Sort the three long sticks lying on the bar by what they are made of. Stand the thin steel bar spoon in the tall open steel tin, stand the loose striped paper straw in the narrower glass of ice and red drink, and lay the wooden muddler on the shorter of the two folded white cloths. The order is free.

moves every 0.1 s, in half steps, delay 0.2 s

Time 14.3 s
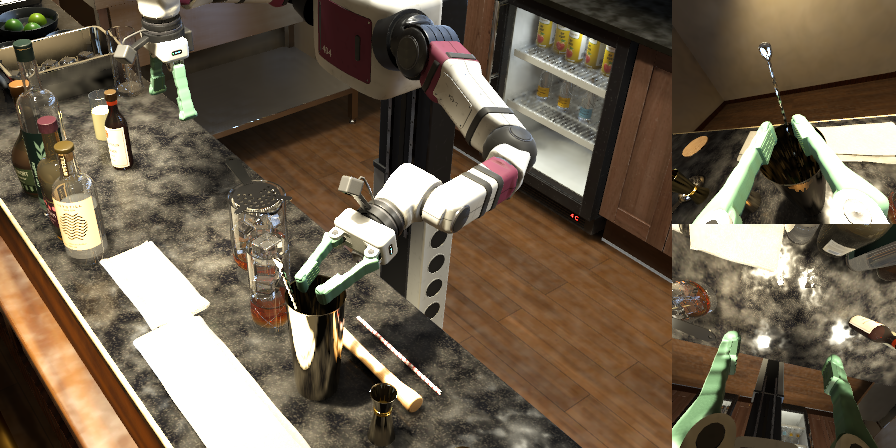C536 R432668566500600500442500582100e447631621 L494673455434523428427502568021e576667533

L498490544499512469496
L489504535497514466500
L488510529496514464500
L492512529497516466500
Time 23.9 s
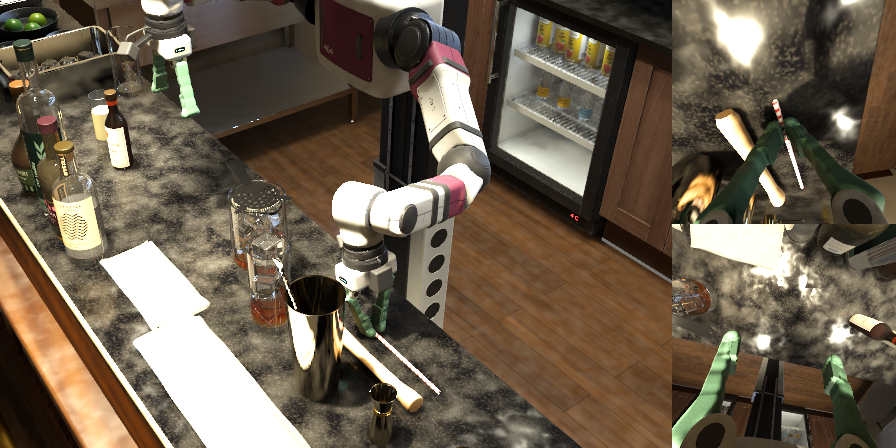C536 R432667567500600500442500582100e447631621 L515724483510598485580500560002e554680529

hold
L492508495
L492502495
L494494494
L498502497500500500500
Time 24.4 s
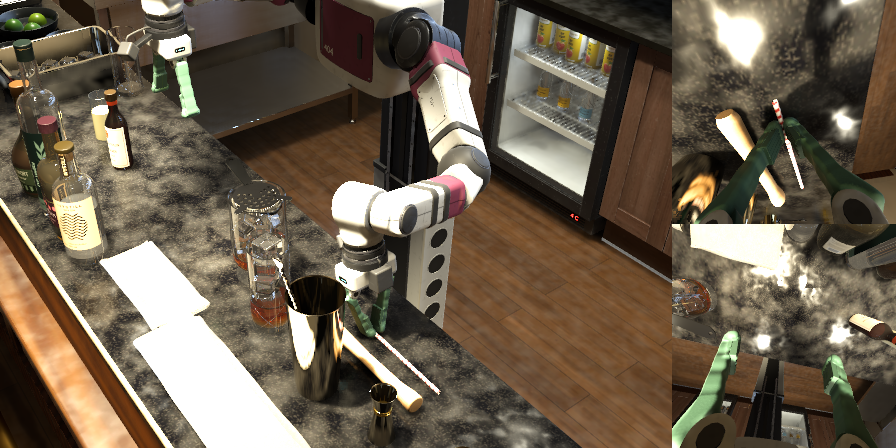C536 R432667567500600500442500582100e447631621 L515723483510598485580500560002e553680529

L499504498
hold
R499502498
L499504498
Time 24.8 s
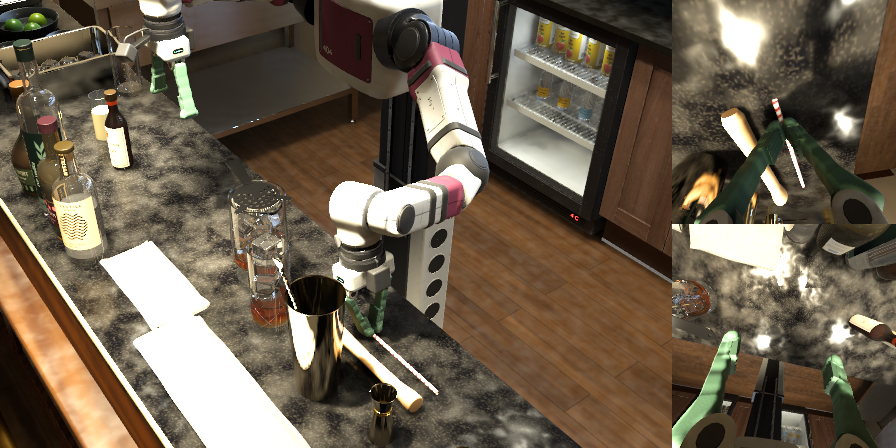C536 R432667566500600500442500582100e447631621 L514723482510598486580500559000e553680529

L500500500
hold
L502502499
hold
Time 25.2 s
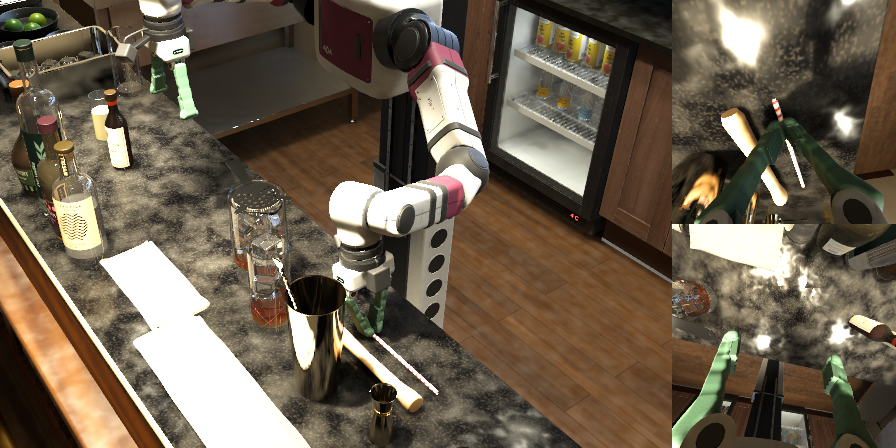C536 R432668566500600500442500582100e447631621 L514723482510598486580500559000e553680529

L500500500
hold
hold
hold
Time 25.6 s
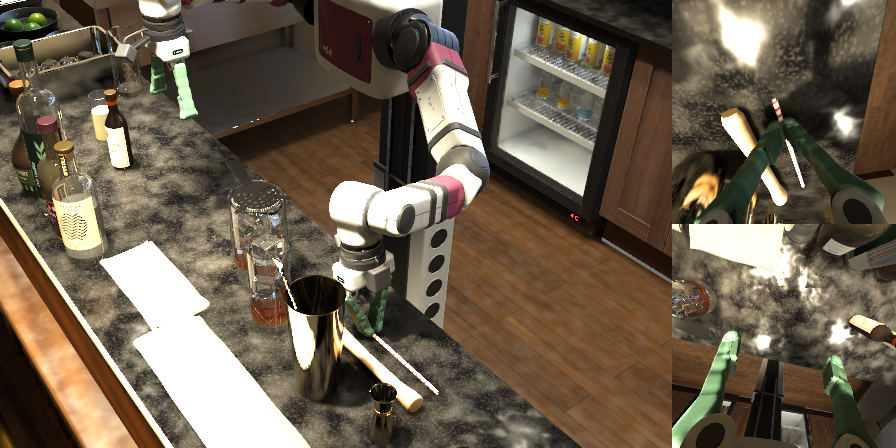C536 R432668566500600500442500582100e447631621 L515723482510598486580500560000e553680529

hold
L500500500500500500510
L500500500500500500509
hold
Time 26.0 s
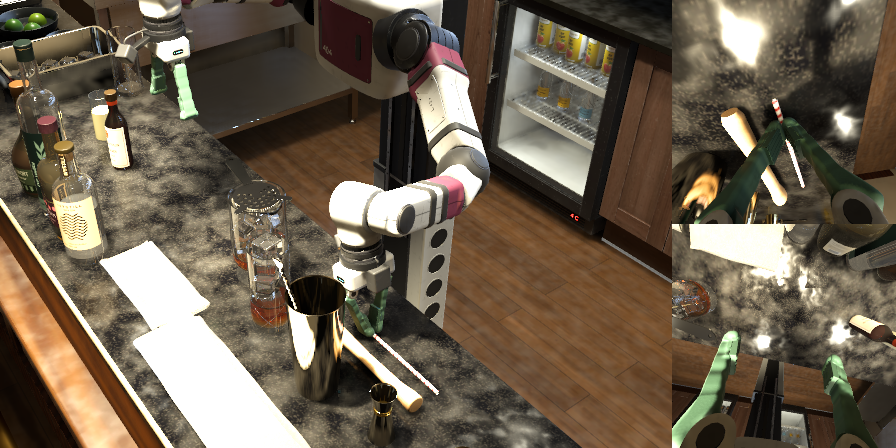C536 R432668566500600500442500582100e447631621 L515723482510598486580500560000e553680529

hold
R500498500
hold
L498504501
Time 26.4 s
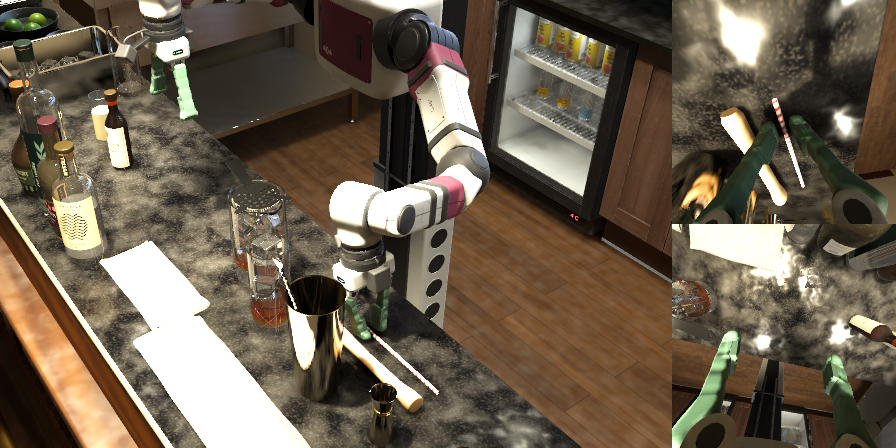C536 R432668566500600500442500582100e447632621 L515723482510598486580500560016e553680529

L496514498
L495518496500500500485
hold
hold
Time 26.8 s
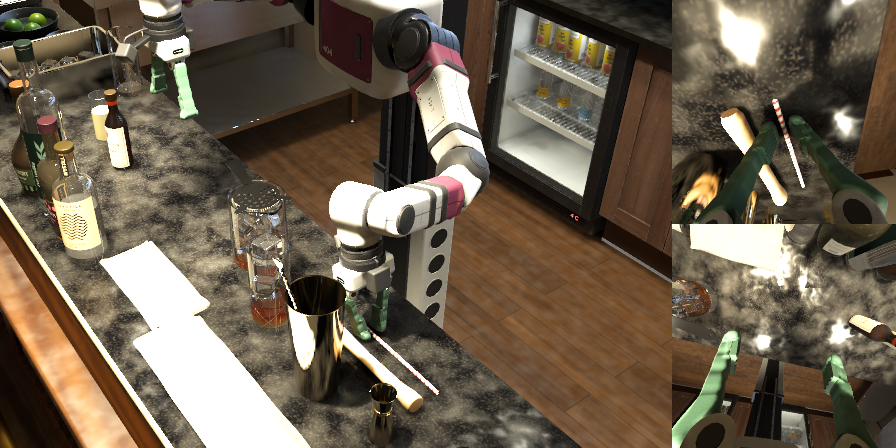C536 R432667566500600500442500582100e447630621 L515723482510598485580500560015e553680529

hold
hold
hold
hold
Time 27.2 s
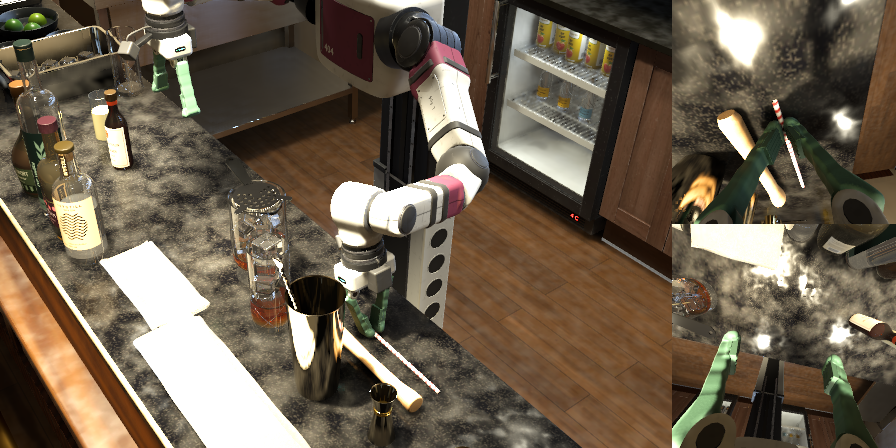C536 R433667567500600500442500582100e447631621 L515723483511598485580500560002e553680529

hold
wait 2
L494510494500500500510
L498506497500500500509
R496504493 L502508499
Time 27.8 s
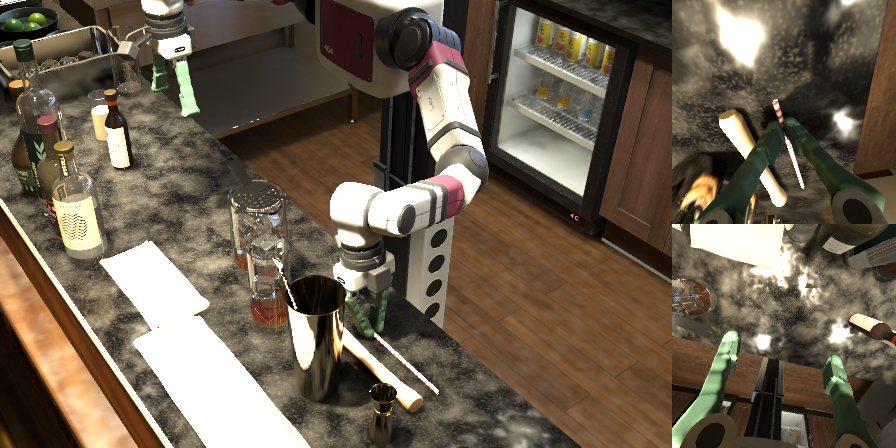C536 R432667567500600500442500582100e447631621 L515723483511598485580500560002e553680529

L502508499
L506516501
L510524505500500500493
L512526504502500499493
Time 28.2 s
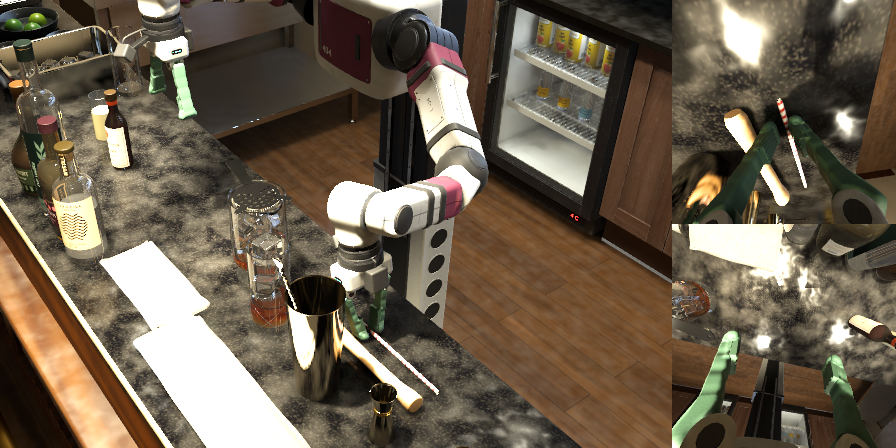C536 R431668566500600500443500582100e447631621 L514723482510598485581500559014e553680529

L509526504504500500489
hold
hold
hold
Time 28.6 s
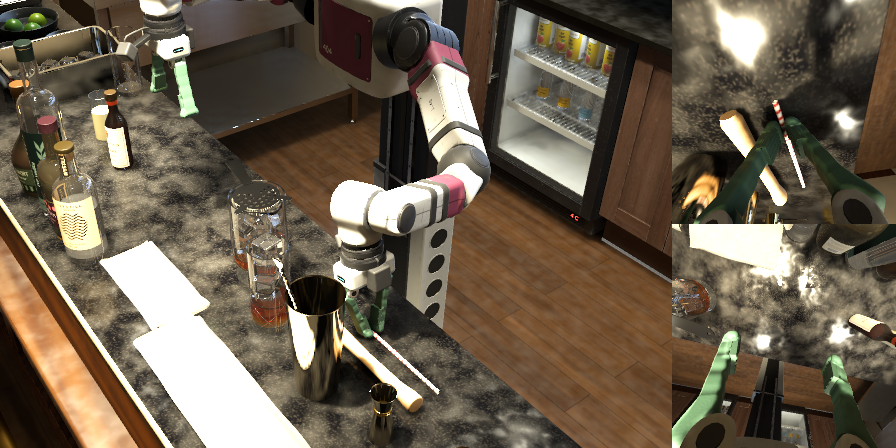C536 R432667567500600500442500582100e447630621 L515724483509598485581502559003e554680529

L503524498
L502524499
hold
L503524498
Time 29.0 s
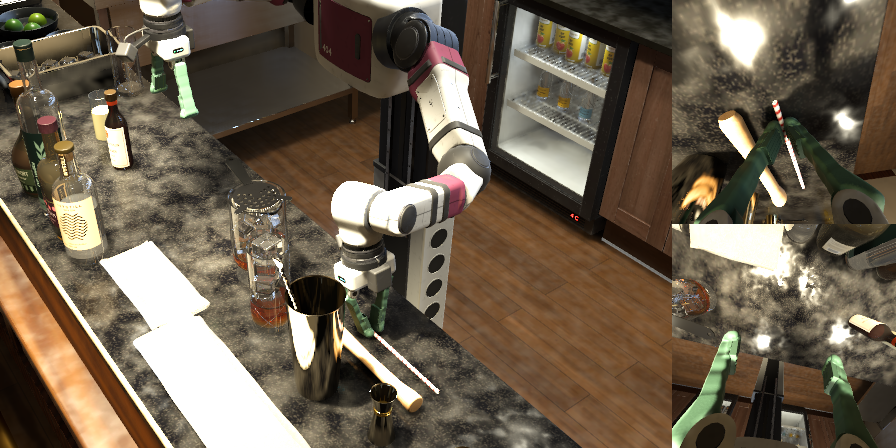C536 R432667567500600500442500582100e447631621 L515724483510598485581501559003e554680529

hold
hold
L503498498502498499500
L501470497501496502500
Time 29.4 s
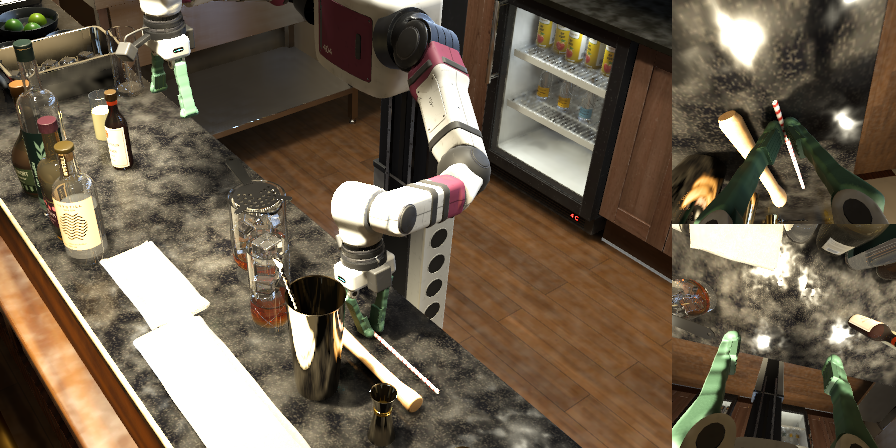C536 R432667567500600500442500582100e447631621 L515724483510598485581501559003e554680529

L490442495500492514500
L480426499497486525500
L472426501496484531500
L466432503497484533500
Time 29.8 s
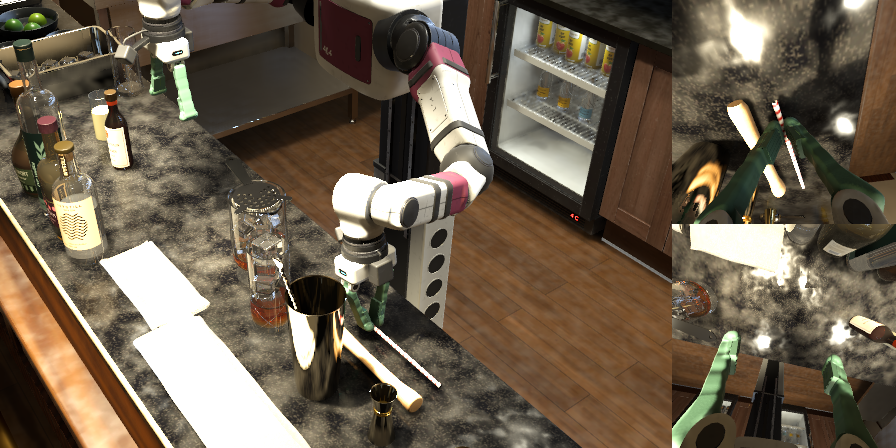C536 R432668565500600500442500582100e447631621 L514716482504599486577506563003e556674528

L464438499497482533500
L465442497499482532500
L465444497502484532500
L463444498502484532500
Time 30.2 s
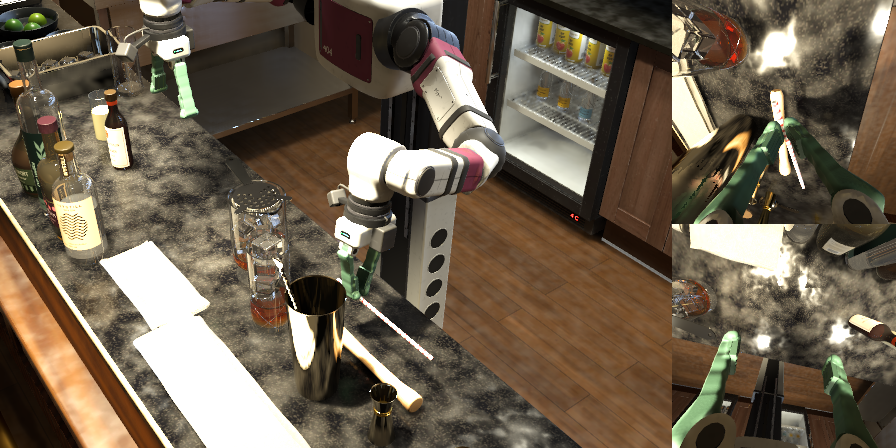C536 R432667566500600500442500582100e447631621 L507702482485597482566523571003e559669527

L465442501502484532500
L466440503502484532500
L466442503502484532500
L466442503504482533500
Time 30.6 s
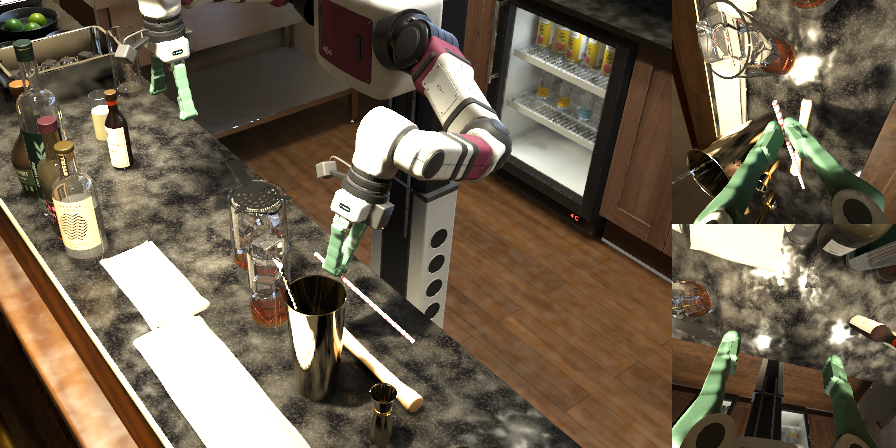C536 R432668566500600500442500582100e447631621 L498688482462590480547537580003e561663527

L468442502504484533500
L469440501504484533500
L471440502506484532500
L471440502506484532500
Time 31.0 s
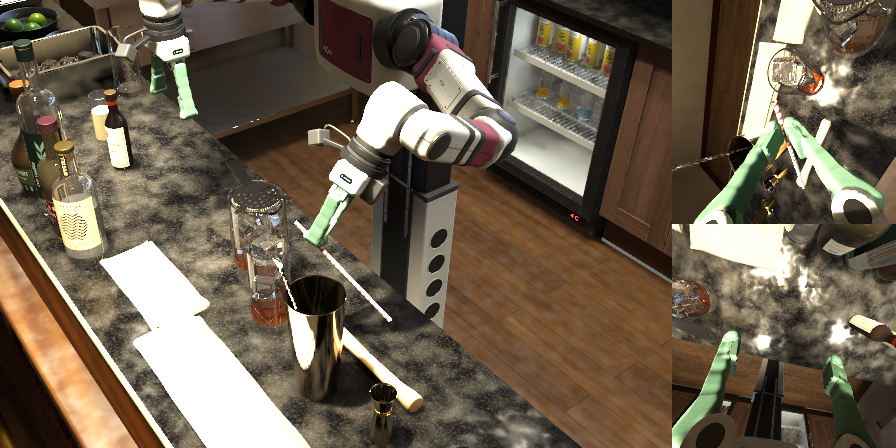C536 R432667566500600500442500582100e447631621 L492676482446581477529543585003e562661527

L472442504506484532500
L473442503507484533500
L475442502509484532500
L476444503509486532500
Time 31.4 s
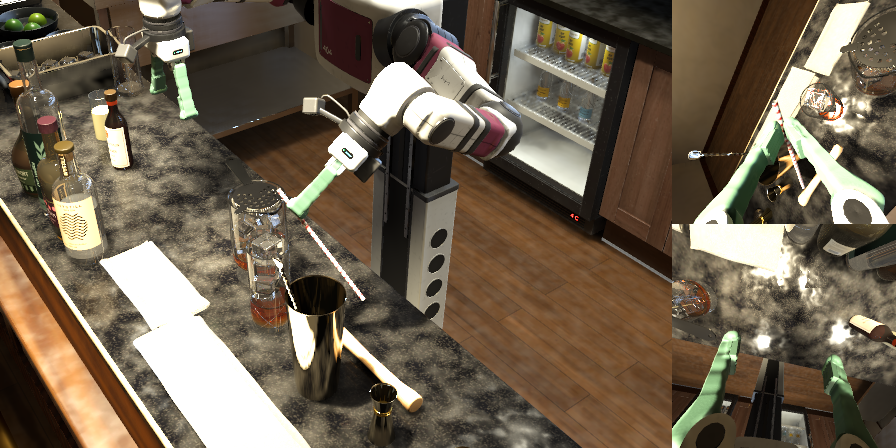C536 R432668566500600500442500582100e447631621 L485662483430566472505543590003e564657527

L476446503509486532500
L478450502509486532500
L479452501511488531500
L479456501512488533500
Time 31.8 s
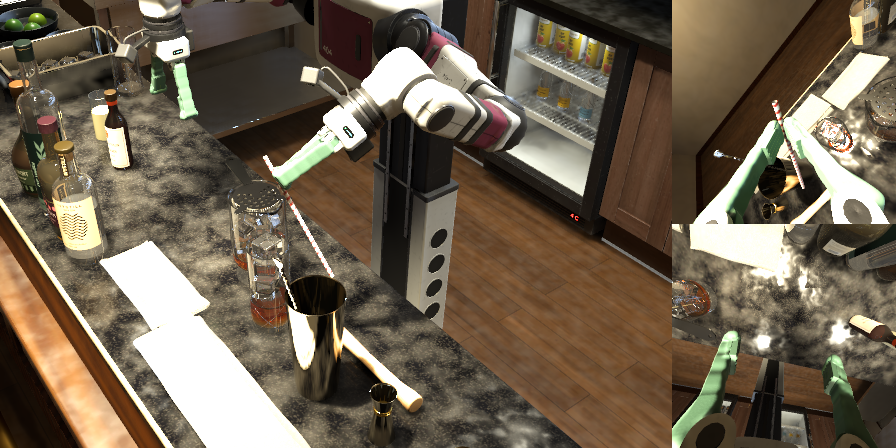C536 R432668566500600500442500582100e447631621 L480651483421552469487536592003e565656528

L481462503512488533500
L481470503513488532500
L481480503515490531500
L483492504517492530500
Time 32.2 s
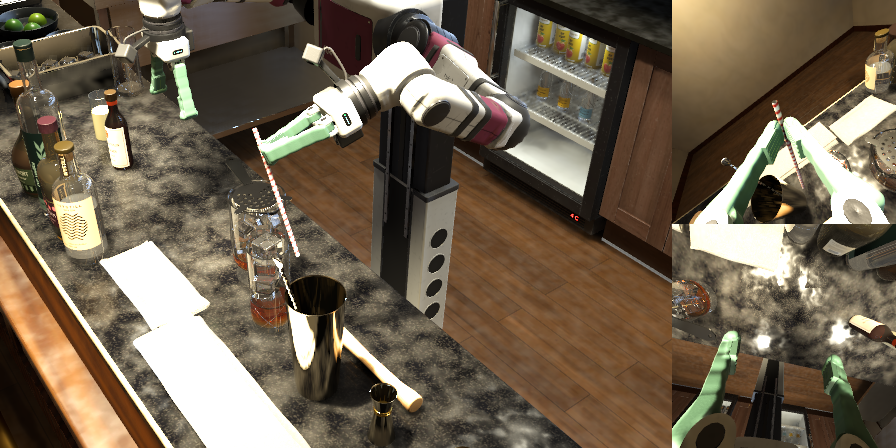C536 R432668566500600500442500582100e447631621 L476641484413535464471523593003e567655528

L486500504515494524500
L488506503512496519500
L492504503506498510500
L498502501
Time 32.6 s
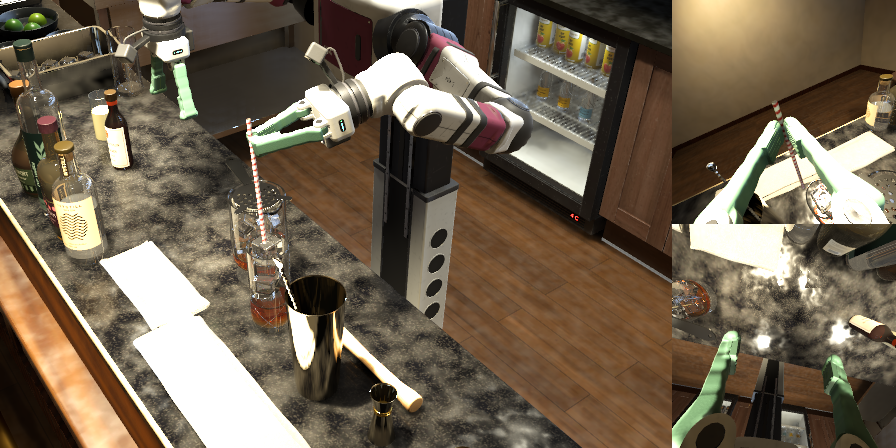C536 R432668566500600500442500582100e447631621 L472639484410519462462503592003e568658529

hold
hold
L501508502500500500500
L502518503
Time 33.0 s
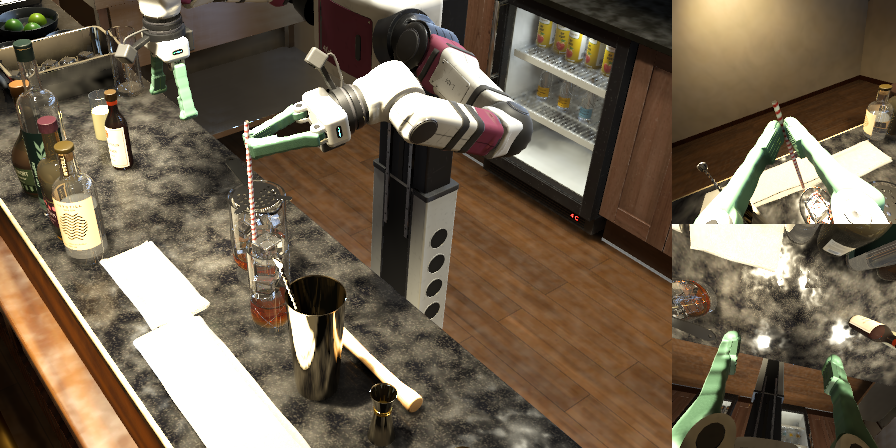C536 R432668566500600500442500582100e447631621 L471640484409518462461500592003e568659529

L502524503
L502522503
L502522503503500501500
L502522503
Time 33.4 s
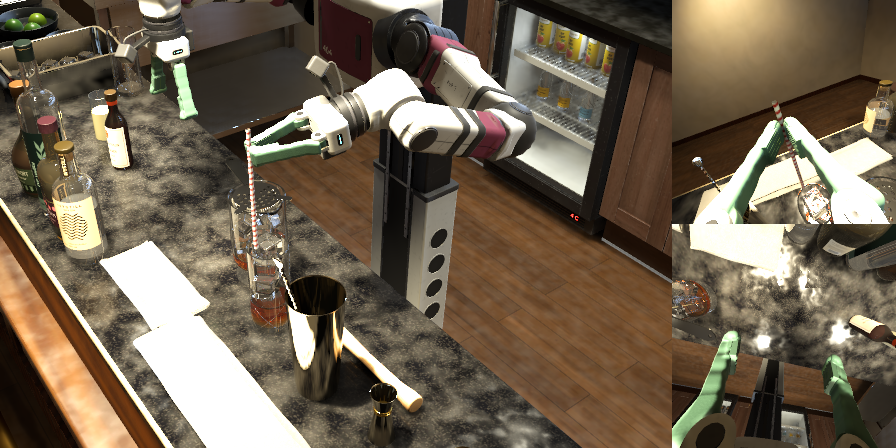C536 R432668566500600500442500582100e447631621 L472644485409517462461500592003e570660530

L501518502
L497516499
L496514498
L498514497
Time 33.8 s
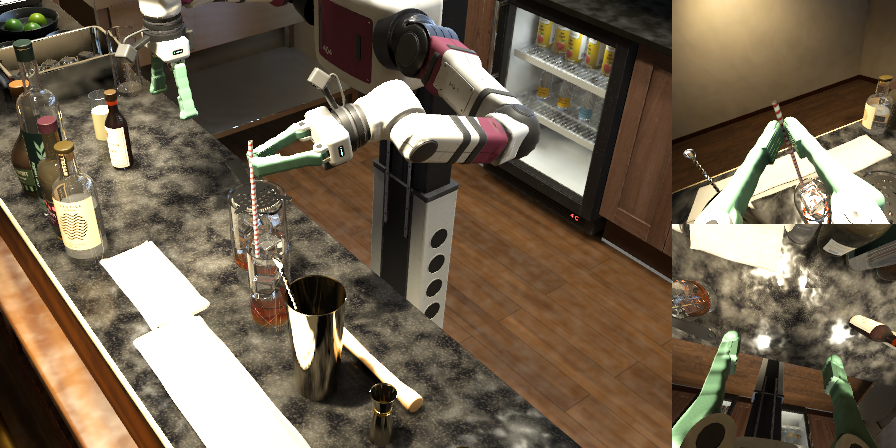C536 R432668566500600500442500582100e447631621 L472648485409518462461499592003e571662530

L499520498
L500526500
L501530502
L501530502
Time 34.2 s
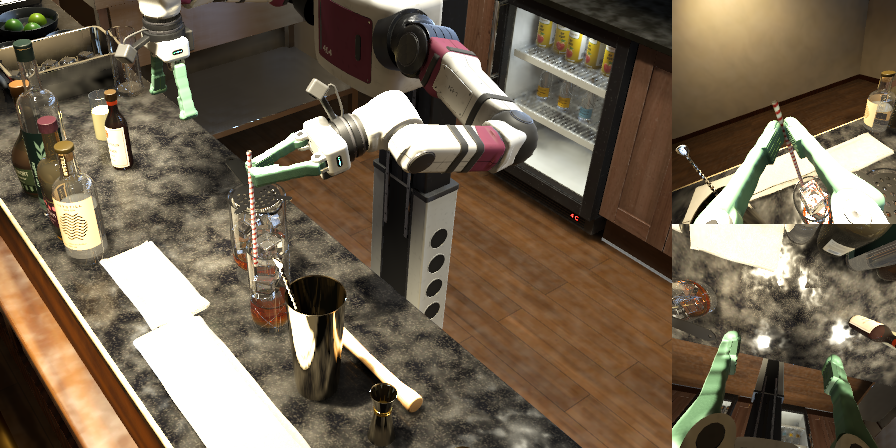C536 R432668566500600500442500582100e447631621 L471652485409518462461499592003e571664530

L501530502
L500530500
L500530500
L500530500
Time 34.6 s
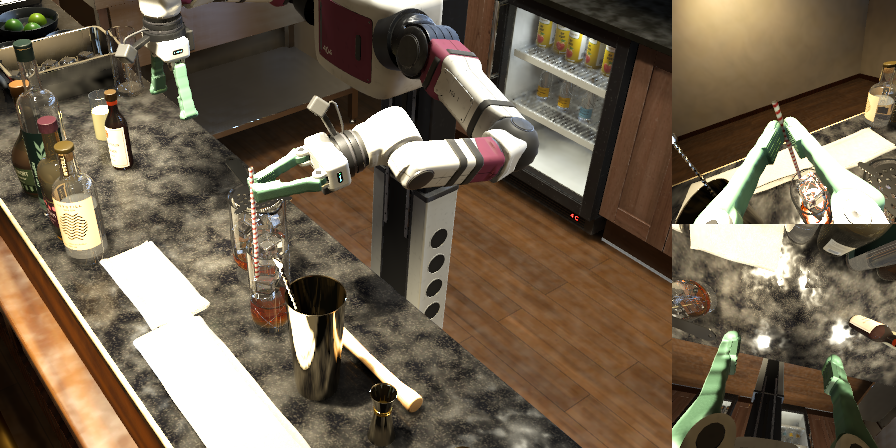C536 R432668566500600500442500582100e447631621 L472659485409518462461499592003e572668531

L501530502
L499530503
L498530501
L500530500
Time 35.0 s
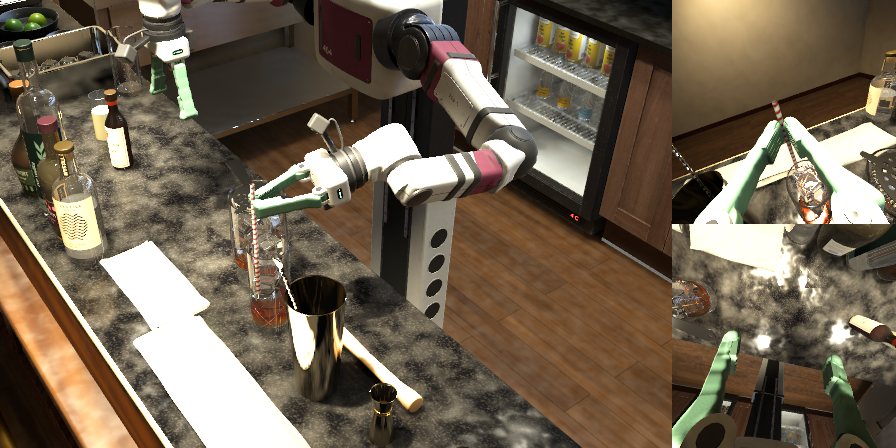C536 R432668566500600500442500582100e447631621 L472666485409518462461499592003e572673532

L502530499
L500530500
L500530500
L501530502
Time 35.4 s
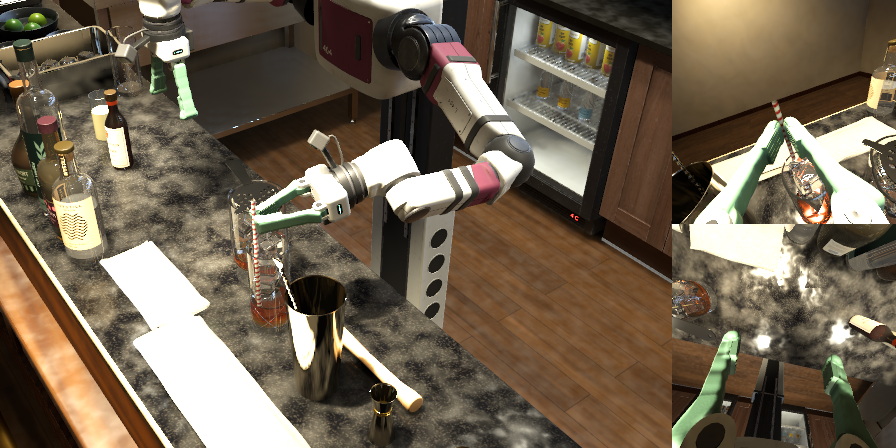C536 R432668566500600500442500582100e447631621 L472673485409518462461499592003e572678534

L501530502
L498526501
L500516500
hold
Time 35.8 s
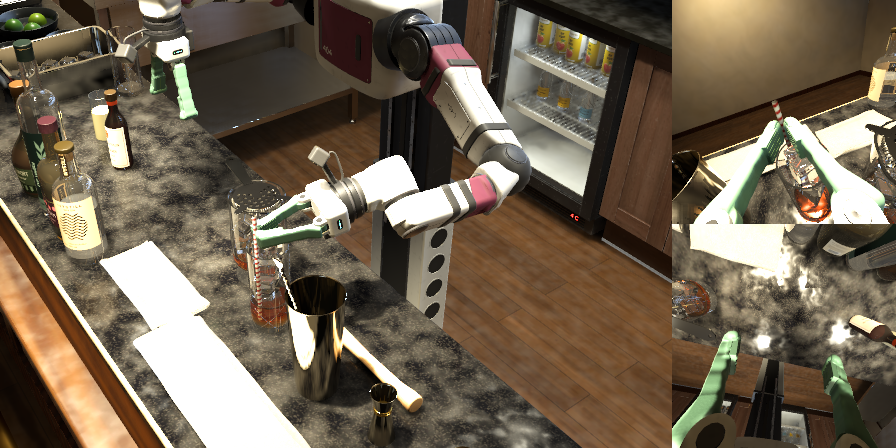C536 R432668566500600500442500582100e447631621 L472679485409518462461499592003e572683535

hold
hold
L498500501500500500515
hold
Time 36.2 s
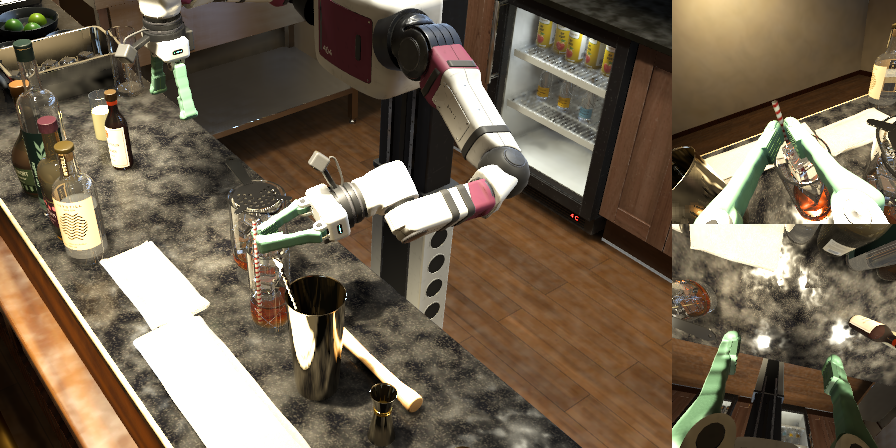C536 R432668566500600500442500582100e447631621 L472680485409518462461499592003e572684535

L500500500
hold
hold
hold
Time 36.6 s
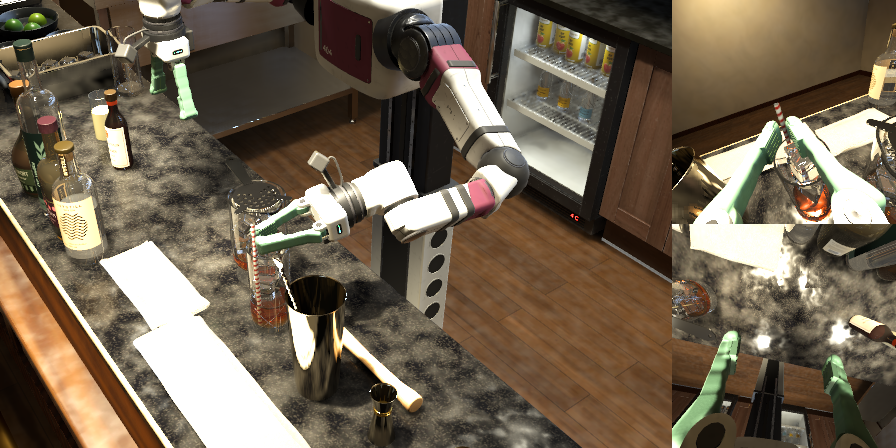C536 R432668566500600500442500582100e447631621 L472680485409518462461498592016e571684535

hold
hold
L509492504
L524480511
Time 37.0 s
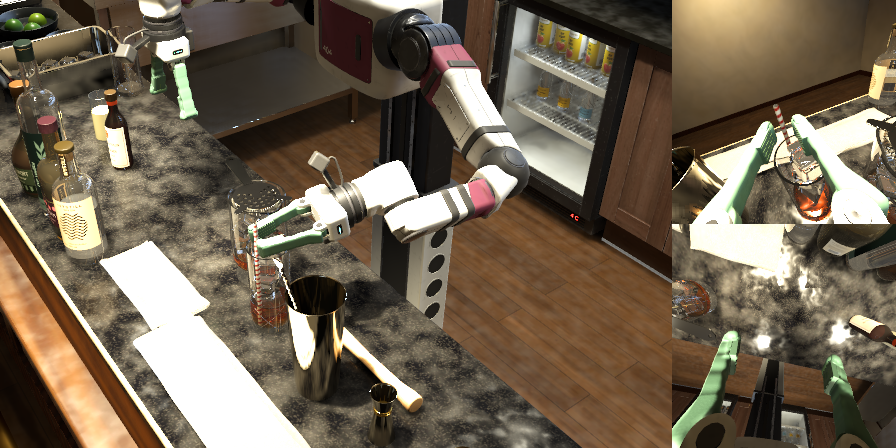C536 R432668566500600500442500582100e447631621 L472680485409518462461499592021e571684535

L535472518
L541470519
L531476516
hold
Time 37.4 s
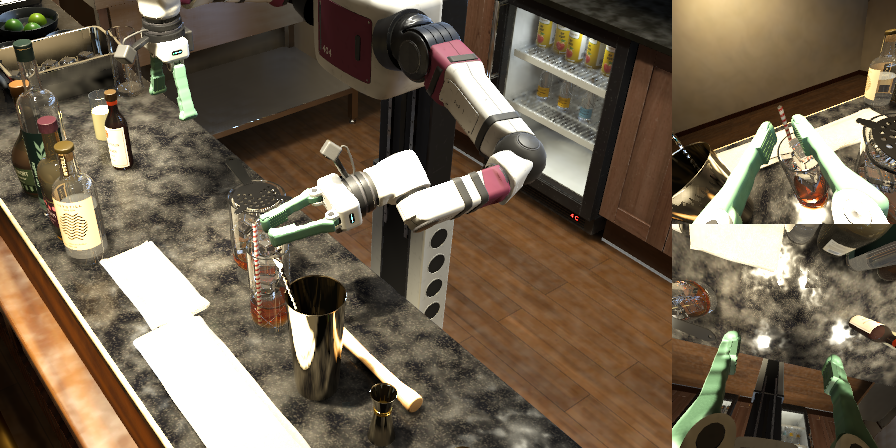C536 R432668566500600500442500582100e447631621 L479675488409518462461499592021e581673537

hold
hold
hold
hold
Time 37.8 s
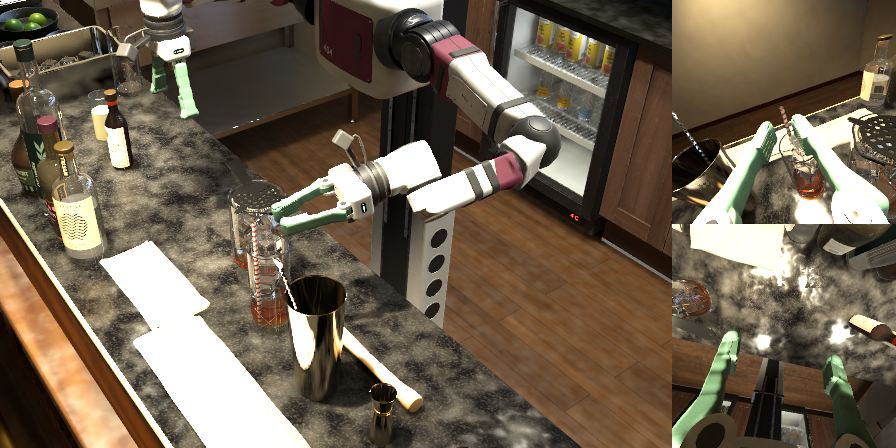C536 R432667566500600500442500582100e447631621 L480674489409518462461499592021e583671537

hold
L502498503
hold
hold
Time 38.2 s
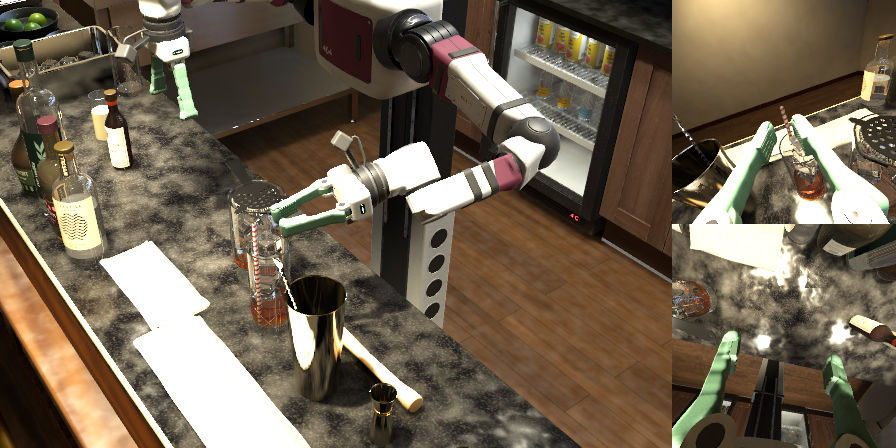C536 R432667566500600500442500582100e447631621 L480674488409518462461499592021e583671537

hold
R500496500e500494500 L500494500
R500482500e500482500 L501480502e500480500
R501464502e500466500 L501464502e500464500
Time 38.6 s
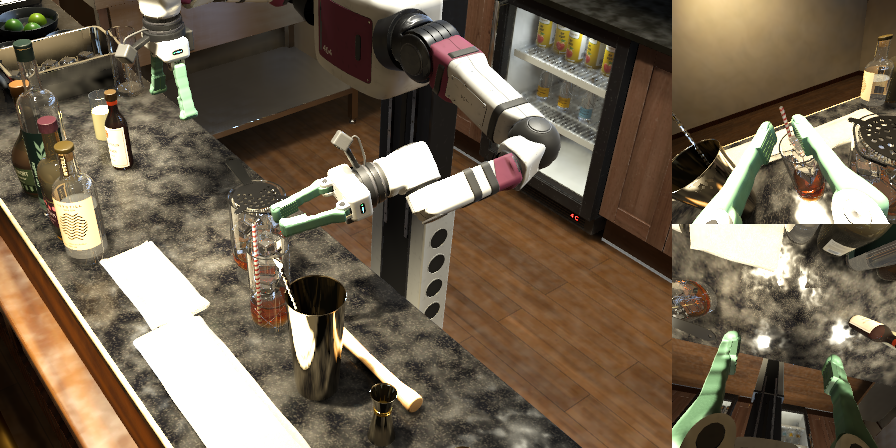C536 R432667566500600500442500582100e447631621 L480673488409518462461498592021e583670537

R499454503e506448501 L501456502e500456500
R499454503e506444501 L501454502e500454500
R500460500e499462498 L499460503e500460500
R500474500e494484499 L498474501e500474500
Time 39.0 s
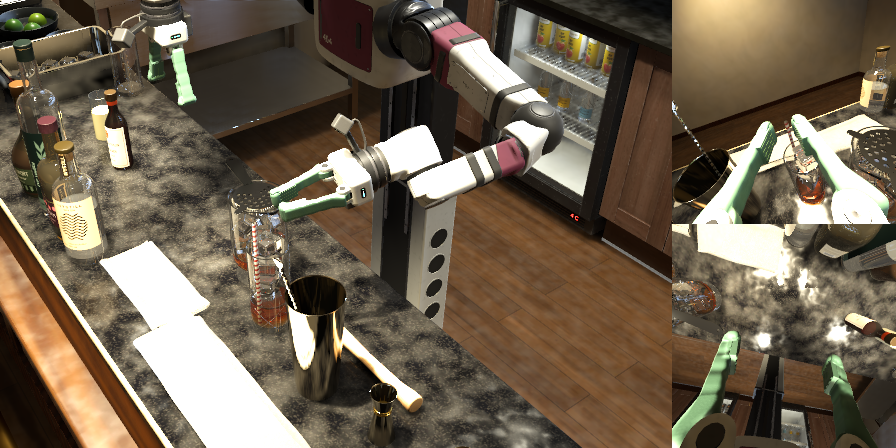C536 R432658566500600500442500582100e448620621 L480664489409518462461499592021e583661537

Re494496499
R499500498 L499500498
hold
hold
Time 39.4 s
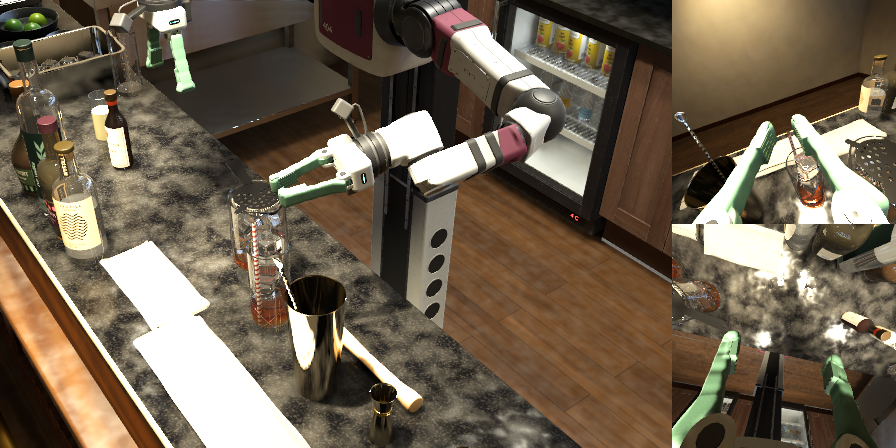C536 R432655566500600500442500582100e447618621 L480661489409518462461499592021e583658537

hold
L516518488502492503525
L532540472505482508500
L546556464508474512500
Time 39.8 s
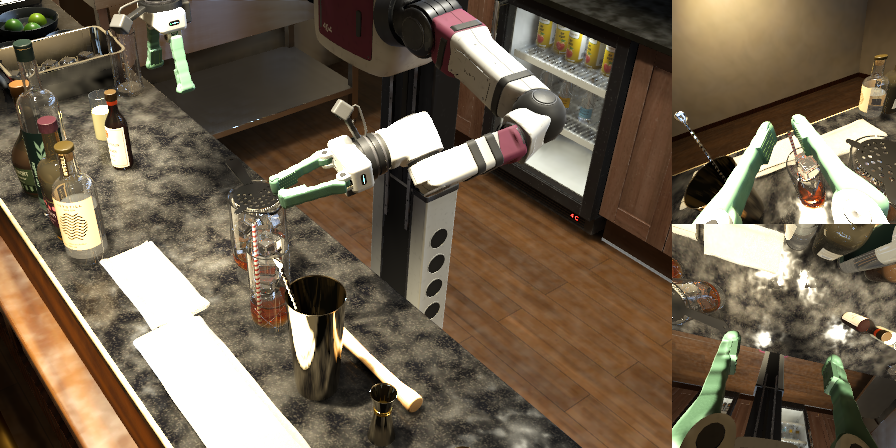C536 R432655566500600500442500582100e447618621 L481663487410517460459498591021e583659538

L556564457509468513500
L558564458509466513500
L559562462509464513500
L558558465509464513500
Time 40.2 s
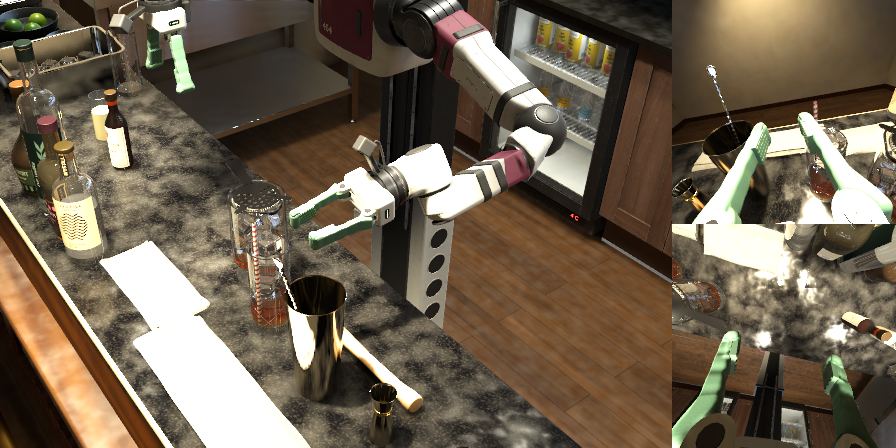C536 R432655566500600500442500582100e447618621 L492676479420512442441487579045e586671544

L557554466508464512500
L554550465508464512500
L552550467509464511500
L547546470508464509500
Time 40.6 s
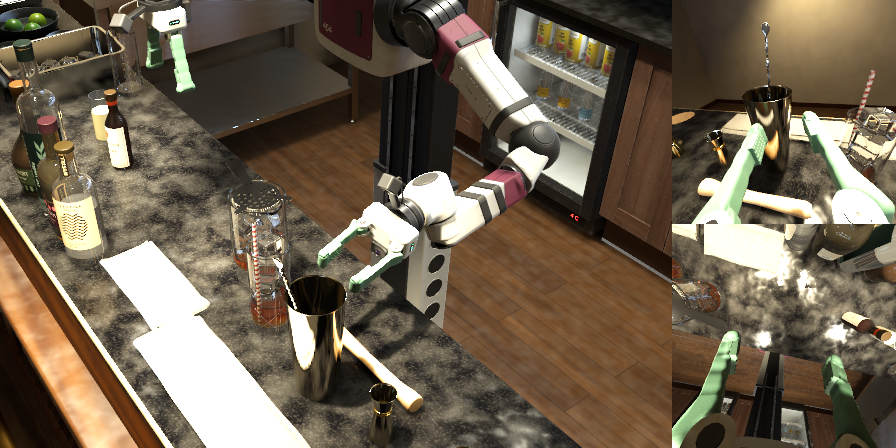C536 R432655566500600500442500582100e447618621 L504688471437509423423476560046e586682550

L544542472508464509500
L536538475510462508500
L531536478512462504500
L525534479513464501500
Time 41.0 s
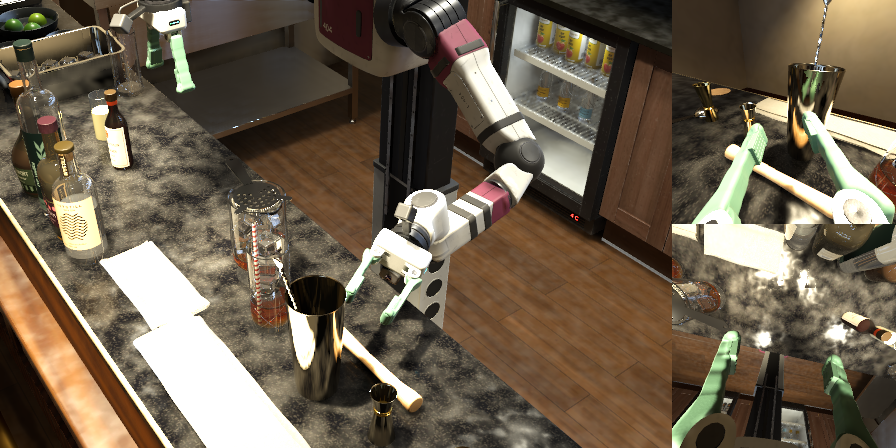C536 R432655566500600500442500582100e447618621 L514697464459511409412467535046e581692555

L520530483514464500500
L516526485519466500500
L512522485521466499500
L507518488519466497500
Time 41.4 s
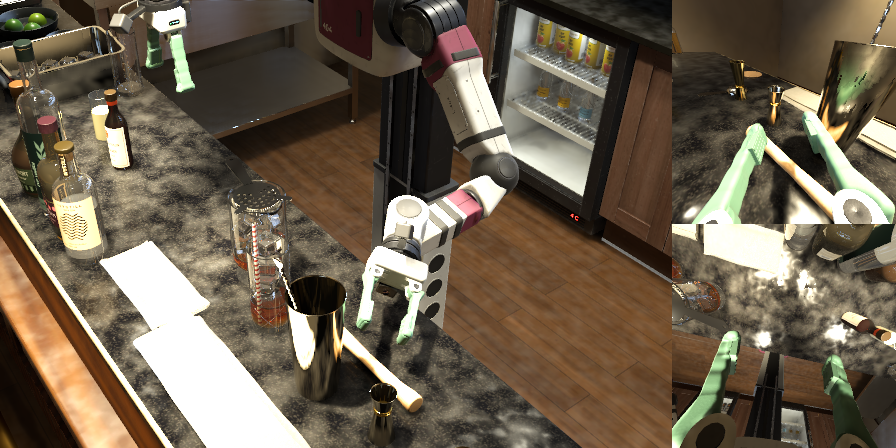C536 R432655566500600500442500582100e447618621 L518704461481520404407464510046e573697556

L505516492521468496500
L502514496524470497500
L500512500526472495500
L498510504527472494500
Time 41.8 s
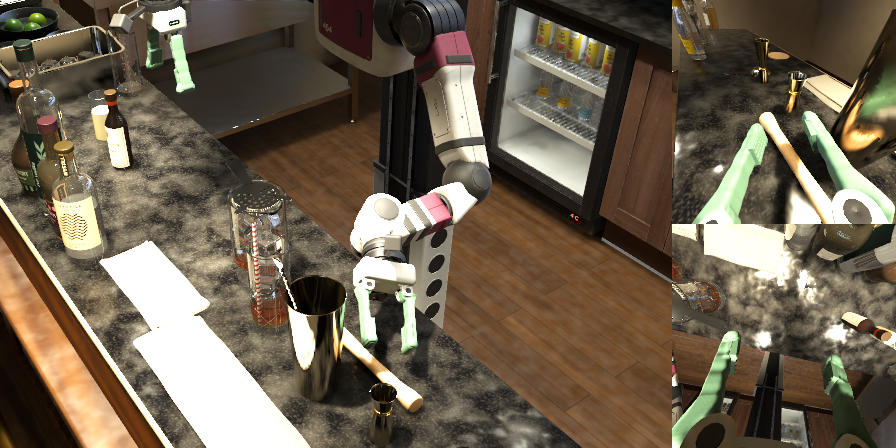C536 R432655566500600500442500582100e447618621 L520709458507538408408467479046e557700552

L494508506528472496500
L491508508529474498500
L486510511529476498500
L485510514525480498500
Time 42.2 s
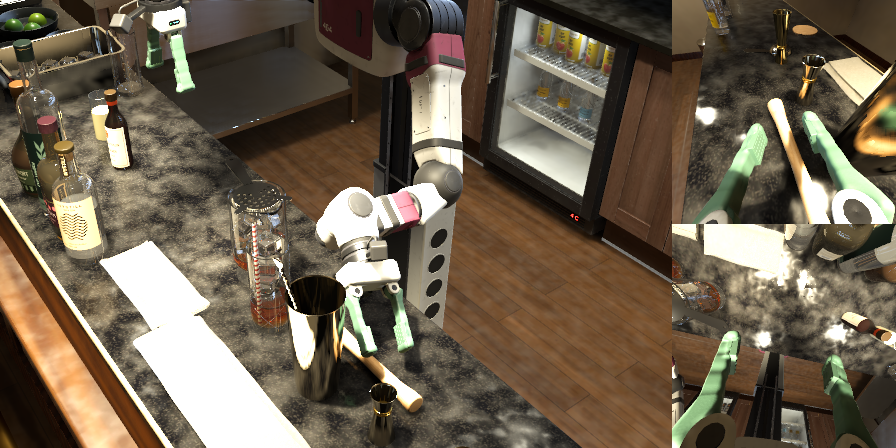C536 R432655566500600500442500582100e447618621 L519711459524554419413476458046e547698548

L487506513519486500500
L493502507512492500500
hold
hold
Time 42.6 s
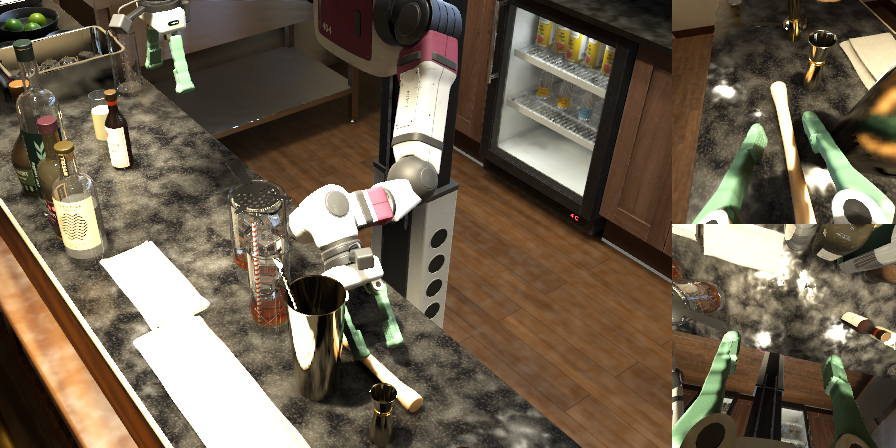C536 R431655566500600500442500582100e447618621 L516712462534566433419485444046e535693544

hold
hold
hold
hold
L499500498
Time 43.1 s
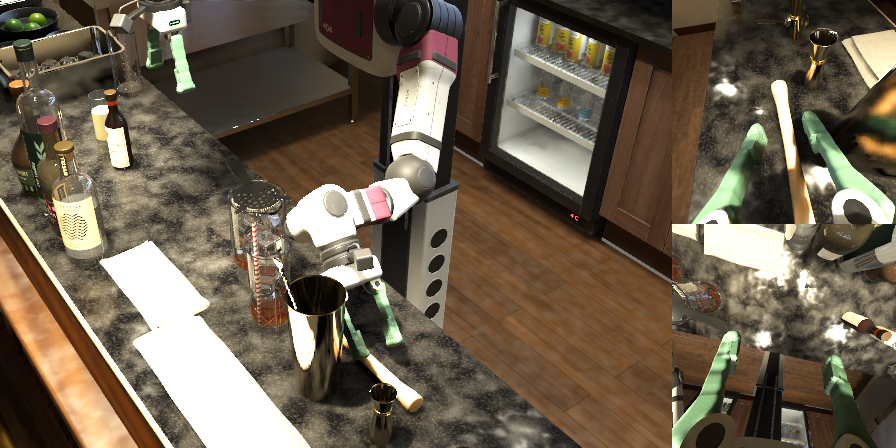C536 R432655566500600500442500582100e447618621 L516713462535567434419486443046e534692543

hold
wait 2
L500520500
L499536498
L499532498
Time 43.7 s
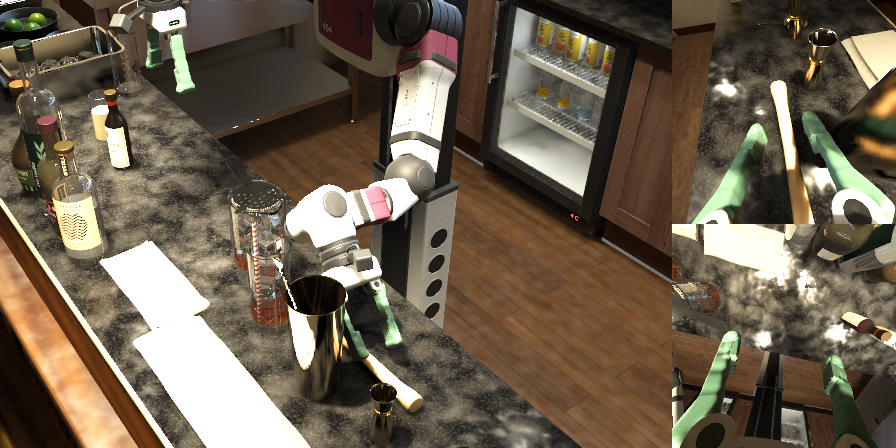C536 R432655566500600500442500582100e447618621 L516713461535566434419486443046e533693544

L497520499
L498512501
L501508502
L501504502
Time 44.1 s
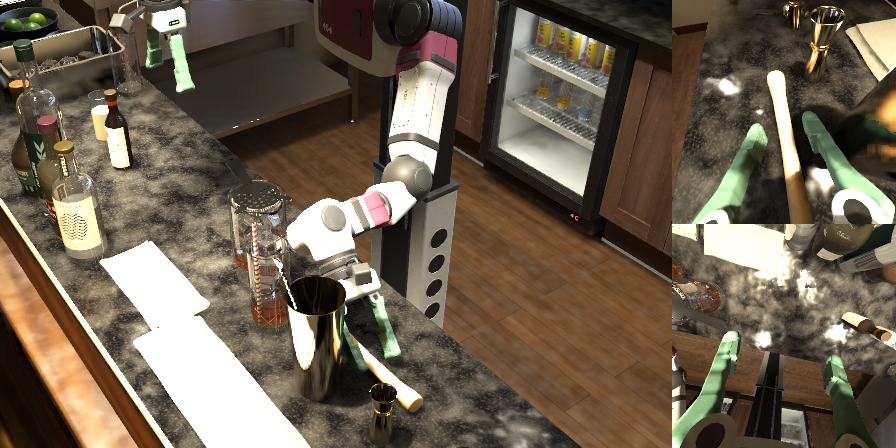C536 R432655566500600500442500582100e447618621 L516719461535567434419486443046e532694545

hold
hold
L500500500500500500460
L500500500500500500460
L500500500500500500460
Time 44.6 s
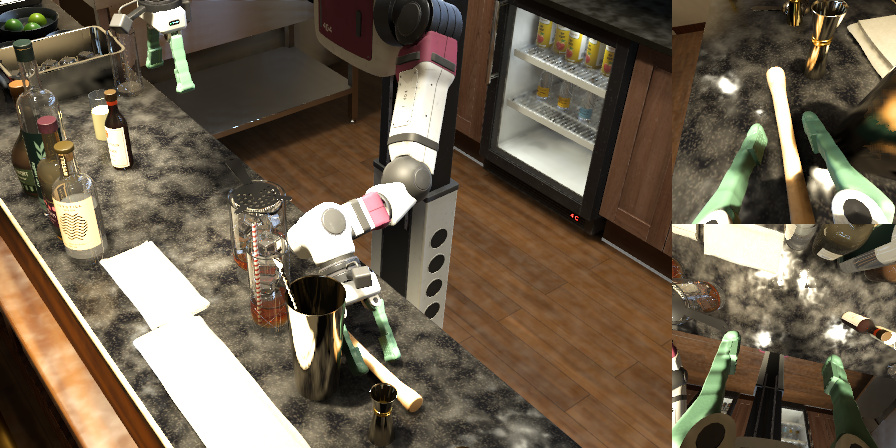C536 R432655566500600500442500582100e447618621 L516720461535567434419486443046e533694545

hold
hold
L500498500500500500460
hold
hold
